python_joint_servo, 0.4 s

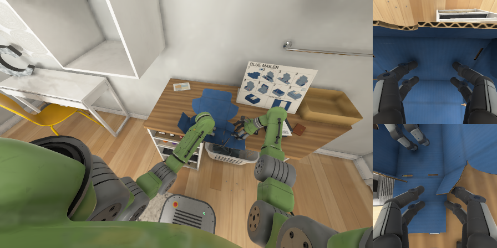R joints 13 16 50 26 72 -119 33, 595 -210 32, 4 55 -84, 100 -5 1, 42, tips 18 -28 147, 18 30 147, -18 28 147, -18 -30 147. L joints -25 2 29 79 26 -105 -36, 567 -22 25, 42 -3 -91, 5 100 -1, 69, tips 19 42 147, 18 -42 146, -18 -42 147, -18 43 147. Torso joints 700. Base. Camera 98 -31 722, 57 17 -80, 24 -97 -3
right.servo_j([0.224, 0.281, 0.879, 0.450, 1.250, -2.081, 0.577])
right.gripper.move(0.042)
right.move_thumb(0.018, -0.028, 0.147)
right.move_index(0.018, 0.030, 0.147)
right.move_middle(-0.018, 0.028, 0.147)
right.move_ring(-0.018, -0.030, 0.147)
left.servo_j([-0.433, 0.041, 0.513, 1.378, 0.458, -1.837, -0.622])
left.gripper.move(0.069)
left.move_thumb(0.019, 0.042, 0.147)
left.move_index(0.018, -0.042, 0.146)
left.move_middle(-0.018, -0.042, 0.147)
left.move_ring(-0.018, 0.043, 0.147)
torso.move(0.700)
base.move(0.000, 0.000, 0.000)

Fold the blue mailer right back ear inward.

right.servo_j([0.173, 0.092, 1.045, 0.515, 1.277, -2.114, 0.661])
right.gripper.move(0.038)
right.move_index(0.018, 0.027, 0.146)
right.move_ring(-0.018, -0.029, 0.147)
left.servo_j([-0.437, 0.044, 0.478, 1.357, 0.420, -1.777, -0.635])
left.gripper.move(0.094)
left.move_thumb(0.020, 0.046, 0.148)
left.move_index(0.018, -0.063, 0.146)
left.move_ring(-0.018, 0.042, 0.146)
torso.move(0.699)
